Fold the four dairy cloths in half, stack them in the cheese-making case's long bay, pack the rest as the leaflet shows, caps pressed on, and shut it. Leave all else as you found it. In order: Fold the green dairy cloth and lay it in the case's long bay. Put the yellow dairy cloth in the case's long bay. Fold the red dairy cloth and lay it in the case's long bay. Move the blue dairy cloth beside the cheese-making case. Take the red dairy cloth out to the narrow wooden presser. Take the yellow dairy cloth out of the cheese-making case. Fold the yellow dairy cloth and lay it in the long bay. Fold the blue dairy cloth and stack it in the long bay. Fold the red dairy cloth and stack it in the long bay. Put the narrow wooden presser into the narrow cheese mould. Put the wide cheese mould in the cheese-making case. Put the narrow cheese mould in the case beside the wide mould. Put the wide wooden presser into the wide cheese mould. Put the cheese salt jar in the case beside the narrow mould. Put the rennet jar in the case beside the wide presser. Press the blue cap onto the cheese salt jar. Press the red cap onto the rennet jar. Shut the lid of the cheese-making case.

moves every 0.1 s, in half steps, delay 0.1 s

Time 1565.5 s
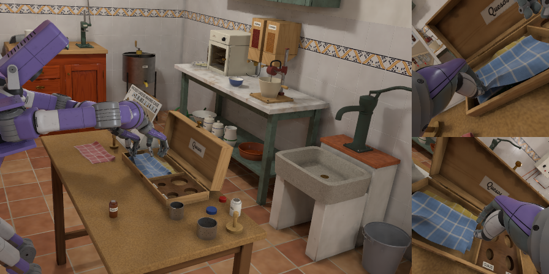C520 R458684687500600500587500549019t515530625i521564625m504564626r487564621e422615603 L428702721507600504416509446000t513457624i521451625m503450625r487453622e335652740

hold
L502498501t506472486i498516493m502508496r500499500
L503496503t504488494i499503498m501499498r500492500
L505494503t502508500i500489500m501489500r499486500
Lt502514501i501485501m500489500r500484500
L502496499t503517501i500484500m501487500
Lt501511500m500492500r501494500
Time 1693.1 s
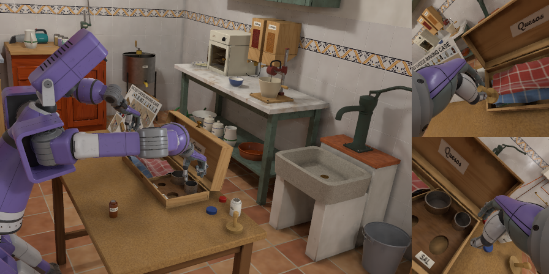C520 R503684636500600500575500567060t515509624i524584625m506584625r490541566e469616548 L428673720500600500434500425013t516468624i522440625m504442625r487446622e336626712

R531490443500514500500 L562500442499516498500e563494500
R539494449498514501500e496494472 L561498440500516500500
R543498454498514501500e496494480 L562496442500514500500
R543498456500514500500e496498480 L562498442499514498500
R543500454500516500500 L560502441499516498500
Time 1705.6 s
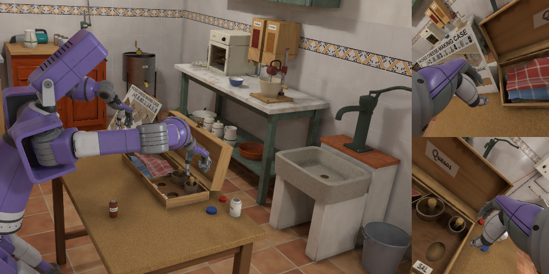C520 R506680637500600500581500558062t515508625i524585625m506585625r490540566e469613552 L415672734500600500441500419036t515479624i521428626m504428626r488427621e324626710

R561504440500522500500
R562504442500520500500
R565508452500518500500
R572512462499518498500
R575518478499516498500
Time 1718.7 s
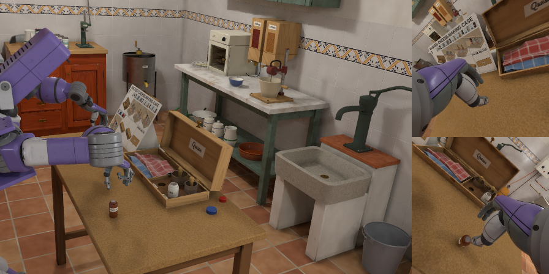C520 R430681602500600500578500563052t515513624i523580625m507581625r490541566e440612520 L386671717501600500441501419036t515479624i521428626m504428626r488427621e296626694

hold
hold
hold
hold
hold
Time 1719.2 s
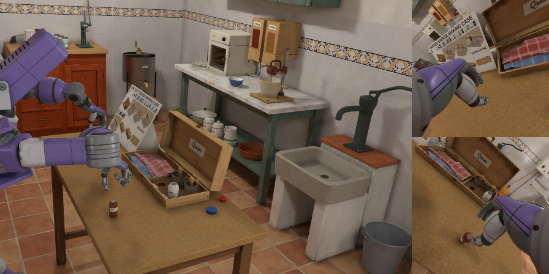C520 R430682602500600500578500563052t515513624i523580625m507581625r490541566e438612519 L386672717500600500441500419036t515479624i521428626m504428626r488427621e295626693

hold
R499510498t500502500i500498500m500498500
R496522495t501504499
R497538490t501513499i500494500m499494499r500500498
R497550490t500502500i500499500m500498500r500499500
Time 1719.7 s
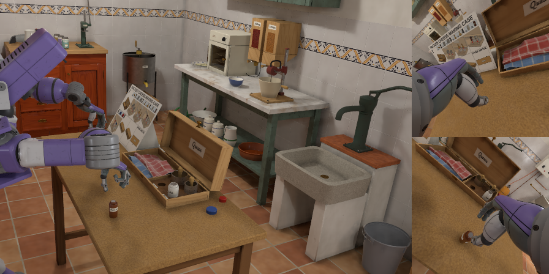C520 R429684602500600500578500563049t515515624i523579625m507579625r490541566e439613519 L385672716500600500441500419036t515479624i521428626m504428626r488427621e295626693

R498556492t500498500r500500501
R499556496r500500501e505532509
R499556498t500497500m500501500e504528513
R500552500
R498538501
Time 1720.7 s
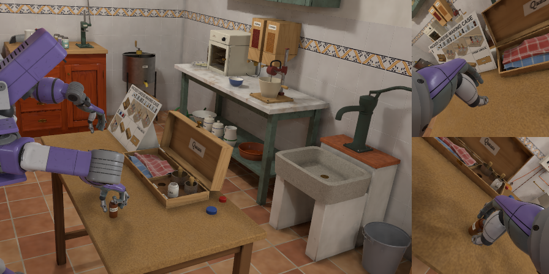C520 R429704600500600500578500563047t515516624i523578625m506578625r490540566e440626521 L385672716500600500441500419036t515479624i521428626m504428626r488427621e295625693

hold
hold
R502498499
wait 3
Rt500505500i500495500m500495500
hold
Rt500505500m500495500
Rt500504500i500496500m500495500
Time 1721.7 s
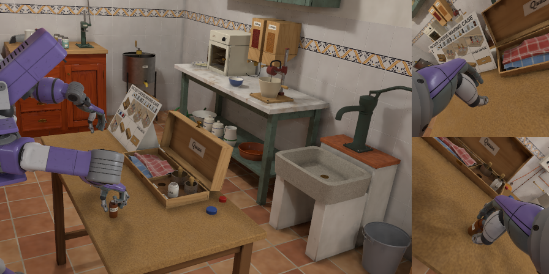C520 R429704600500600500578500563040t515519624i523574625m506574625r490540566e440626521 L385672716500600500441500419036t515479624i521428626m504428626r488427621e295625693

Rt500503500i500496500m500495500
Rt500503500i500496500m500495500
Rt500503500i500496500m500495500
Rt500504500i500496500m500495500
Rt500504500i500496500m500495500
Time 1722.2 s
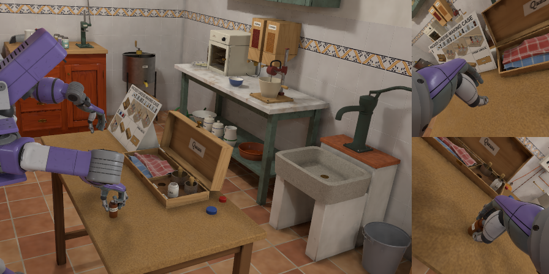C520 R429704600500600500578500563029t515524624i523569625m506567625r490540566e440626521 L385672716500600500441500419036t515479624i521428626m504428626r488427621e295625693

Rt500499500i500496500m500500499
Rt500501500i500501500m500498499
Rt501512498i500496499m500494498r500500499
Rt502523494i499492498m499489497r500500497
Ri499491497m499490496
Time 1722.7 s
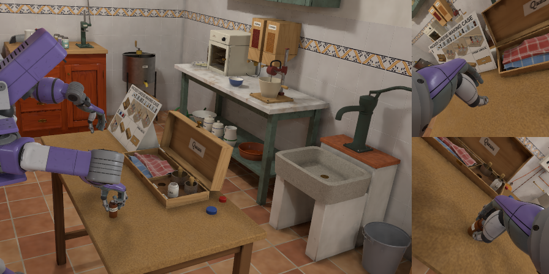C520 R429704600500600500578500563025t515525625i524566625m507565625r490540565e440626521 L385672716500600500441500419036t515479624i521428626m504428626r488427621e295625693

Rt501521494i498490497m499488496r500500497
Rr500500497
hold
Rr500500497
hold
Rr500501497
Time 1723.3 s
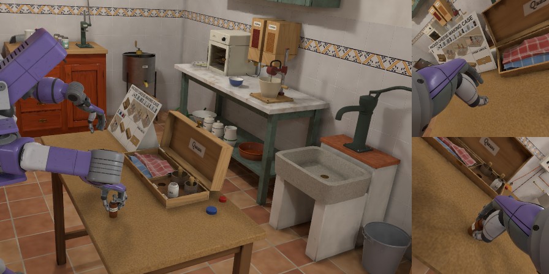C520 R429704600500600500578500563024t515526624i523565625m506565626r490540560e440626521 L385672716500600500441500419036t515479624i521428626m504428626r488427621e295625693

hold
hold
Rr500501498
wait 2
R500490500
R501476502
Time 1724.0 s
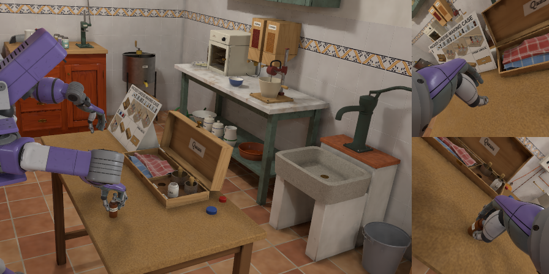C520 R429704600500600500578500563024t515526624i523565625m506565626r490542556e440626521 L385672716500600500441500419036t515479624i521428626m504428626r488427621e295625693

R502462506
R503452510e497466505
R504452522500494500500t500523492i499489497m500488495r500501500
R505458532500488500500t501526491i499488496m500487494
R506462540500486500500t501529490i499487496m500485494
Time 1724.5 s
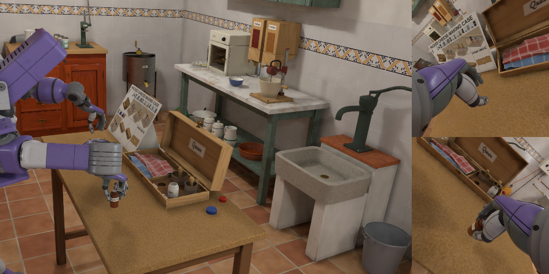C520 R430693603500600500576500565024t515526624i523565625m506565626r490543556e440619521 L385672716500600500441500419036t515479624i521428626m504428626r488427621e295626693

R506466542500486500500
R505474532500490500500
R502482520500494500500m499485493
R500494508
hold
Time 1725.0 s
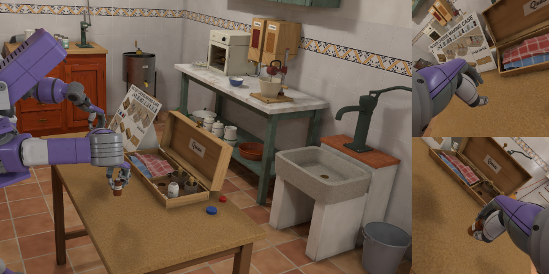C520 R431686611500600500570500572023t514526624i524564625m506565626r490543556e440614526 L385672716500600500441500419036t515479624i521428626m504428626r488427621e295626693

hold
hold
Rt504529490
hold
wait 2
B504500500
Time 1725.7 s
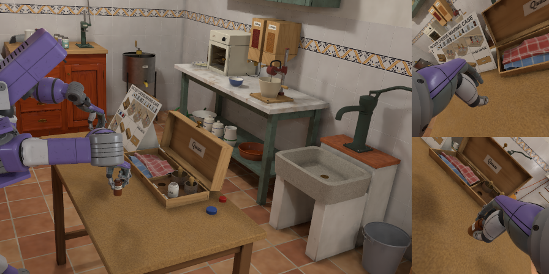C520 R431686611500600500570500572023t515526624i524564625m505564625r490543556e440614526 L385672716500600500441500419036t515479624i521428626m504428626r488427621e295626693

B516501500
B532501500
B546502499
B553502499
R502502501 B554502499
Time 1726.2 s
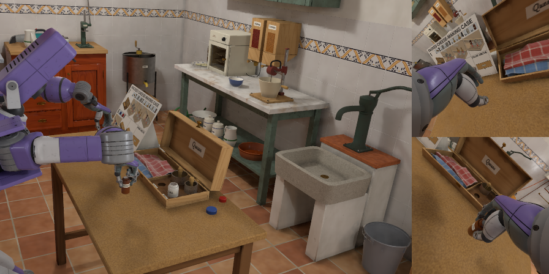C520 R440686617500600500570500572023t515526624i524564625m505564625r490543556e450614532 L395671722501600500441501419036t515479624i521428626m504428626r488427621e304626699

B550502500
B538502500
B524501500
hold
hold
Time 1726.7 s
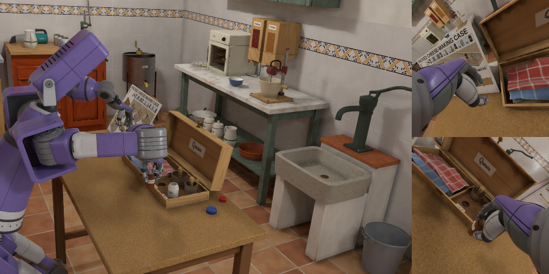C520 R461687630500600500570501571023t515526624i524564625m505564625r490543556e469614545 L416672736500600500441500419036t515479624i521428626m504428626r488427621e324626712

hold
hold
Rt503527490i497488496m500486494
Rt502521494i498491498m501490496
hold
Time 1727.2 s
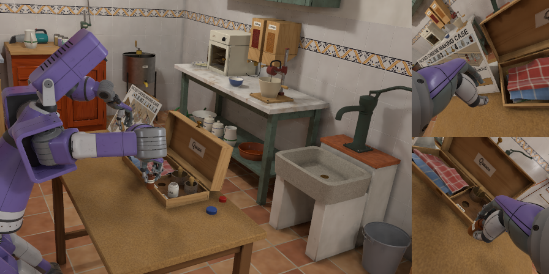C520 R460687630500600500570500571023t515526624i524565625m506564625r490543556e469614544 L415672735500600500441500419036t515479624i521428626m504428626r488427621e324626711

hold
Ri498490497
hold
hold
R503500510500498500500
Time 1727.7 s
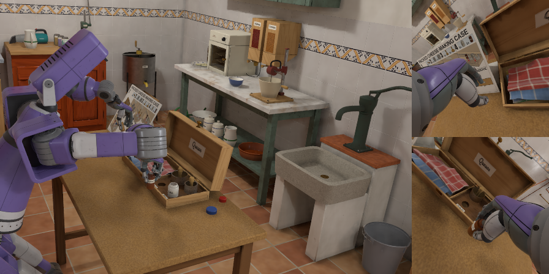C520 R460687630500600500570500571024t515526624i523565625m507565626r490543556e469614544 L415672735500600500441500419036t515479624i521428626m504428626r488427621e324626711

R507500523500494500500
R510500541500488500500
R514500554500484500500
R516500560500482500500t502523493m499489496
R517500566502480499500t503525491i498489496m499487495
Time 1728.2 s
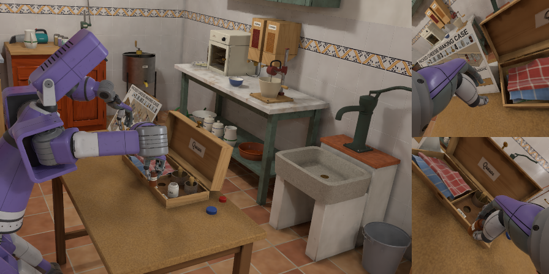C520 R462687637500600499564501577024t515526624i523565625m507565626r490543556e469614550 L415672735500600500441500419036t515479624i521428626m504428626r488427621e324626712

R518500568502480499500t503528490i498487496m499486494e498498549
R518502568502482499500t503529490m499485494e495496554
R518508561502482499500i498486496
R516516554500482500500i498486495
R511528538500486500500
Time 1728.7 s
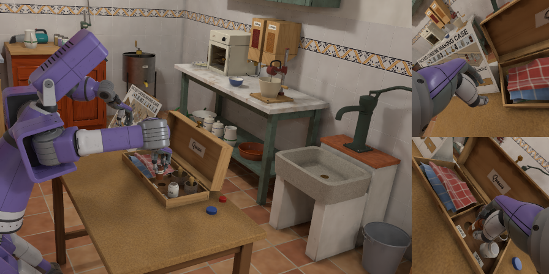C520 R467688655500600500550500587023t515527624i523565625m506565626r490543556e468614563 L415672735500600500441500419036t515479624i521428626m504428626r488427621e324626712

R509538522502492499500
R505538509
R501528502t502523493i499489497m500488496
R500514500t501521494i499491497m500489496
hold
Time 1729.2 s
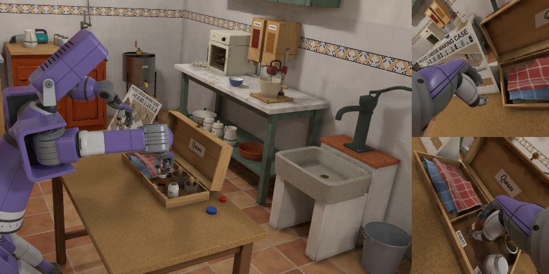C520 R469696660500600500544500590023t515526624i523565625m506565626r490543556e468620568 L415672735500600500441500419036t515479624i521428626m504428626r488427621e324626712

Ri499490497
hold
hold
hold
R500502500
hold
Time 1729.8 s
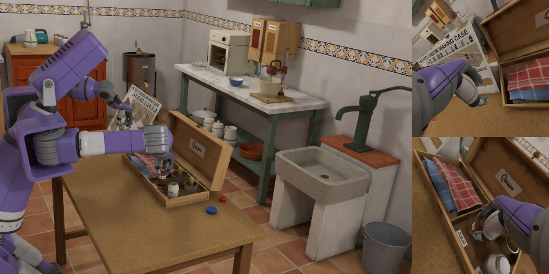C520 R469697660500600500544500590024t515526624i524565625m506565626r490543556e468621568 L415672735500600500441500419036t515479624i521428626m504428626r488427621e324626711

R499504498
R499506498
R500510500
R501510502
R500510500
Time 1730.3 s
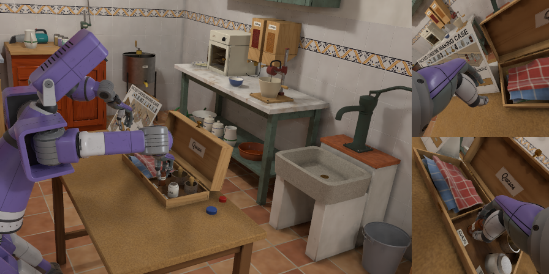C520 R469698660500600500544500590024t515526624i524565625m506565626r490543556e468622568 L415672735500600500441500419036t515479624i521428626m504428626r488427621e324626711

R500510500
R500512500
R500512500
R500508500e499500504
R500504500e499498504
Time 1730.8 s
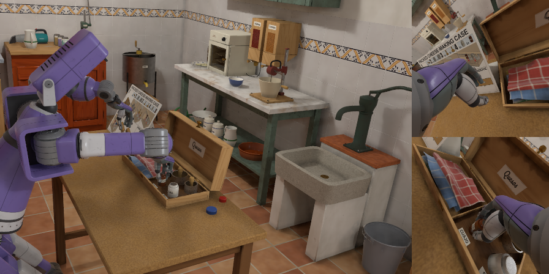C520 R469701660500600500544500590024t515526624i524565625m506565626r490543556e468624569 L415672735500600500441500419036t515479624i521428626m504428626r488427621e324626711

R500502500e499500504
hold
hold
hold
Rt501511498i499495499m500494498
Rt500499500i500499500m500499500
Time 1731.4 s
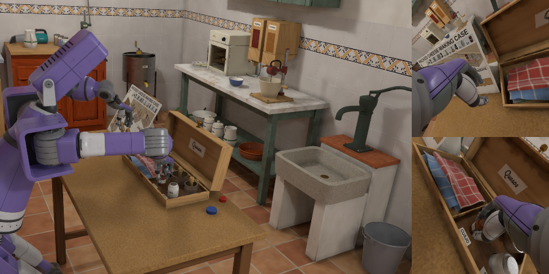C520 R469702660500600500544500590024t515526624i524565625m506565626r490543556e468624569 L415672735500600500441500419036t515479624i521428626m504428626r488427621e324626711

Ri500501500m500501500
Rt500499500i500502500m500502500
Rt500499500i500503500m500503500
Rt500498500i500503500m500503500
Rt500493499i500508500m500509499r500498504
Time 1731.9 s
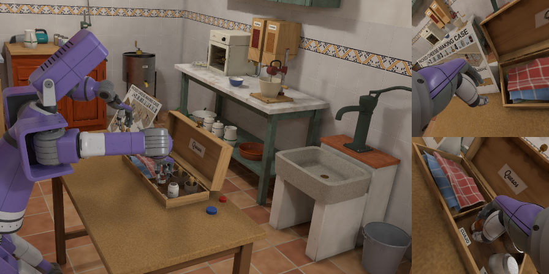C520 R469702660500600500544500590029t515523625i524567625m506567626r490543556e468624569 L415672735500600500441500419036t515479624i521428626m504428626r488427621e324626712

Rm500509499r500499505
Rt500496500i500506500r500499505
Rm500502500r500499506
R500496500
R500486500r500499504
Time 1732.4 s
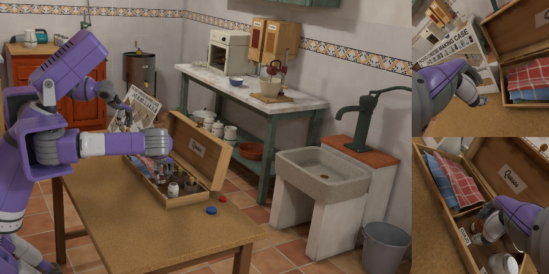C520 R469702660500600500544500590044t515517624i524576625m506577625r490541562e468624569 L415672735500600500441500419036t515479624i521428626m504428626r488427621e324626712

R502470499
R501452498
R504440493
R517448478500508500500e501464475
R530462460498518501500e502468464
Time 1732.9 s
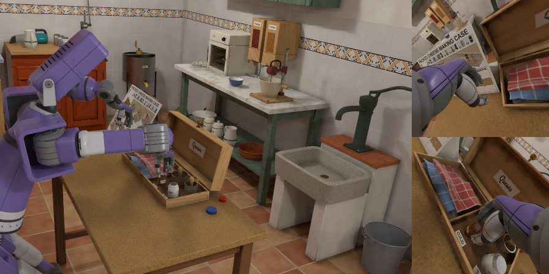C520 R469693660500600500544500590044t515517625i524576625m506576625r490540566e468619567 L415672735500600500441500419036t515479624i521428626m504428626r488427621e324626711

R537474449498522501500e503476453
R540478446500522500500
R532484459500516500500
R518490476500510500500
R507496489
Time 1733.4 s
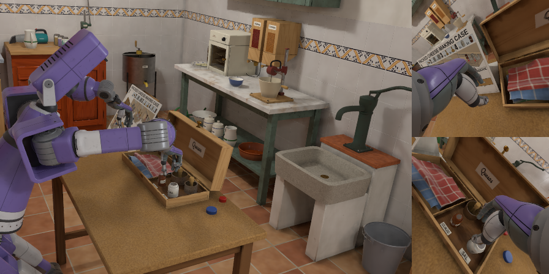C520 R478685648500600500559500581044t515517625i524576625m506576625r490540566e469613556 L415672735500600500441500419036t515479624i521428626m504428626r488427621e324626711

hold
hold
hold
R510500493500504500500t500495500i500505500m500505500
R523502481500510500500t500492500i500508500m500508500
R538504468500516500500t500493500
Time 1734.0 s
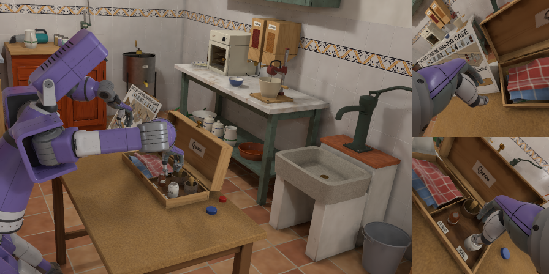C520 R480685646500600500561500580045t515517625i524577625m506577625r490540566e469613554 L415672735500600500441500419036t515479624i521428626m504428626r488427621e324626711

R549504460500518500500e500500473
R555504454500520500500e499500467
R559504451500522500500e499502467
R560506449500524500500e499506467
R559506451500522500500e498504473
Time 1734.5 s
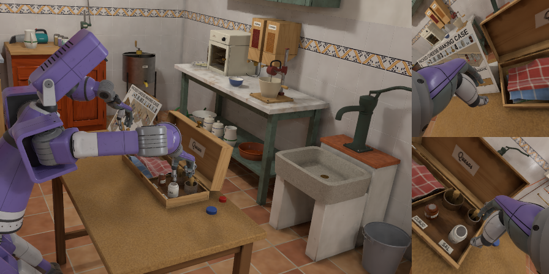C520 R492686635500600500573500568059t515510625i524584625m506584625r490540566e469614546 L415672735500600500441500419036t515479624i521428626m504428626r488427621e324626711

R559508453498522501500
R559510460498522501500
R564522469500522500500
R565532479499520498500
R562538484499518498500
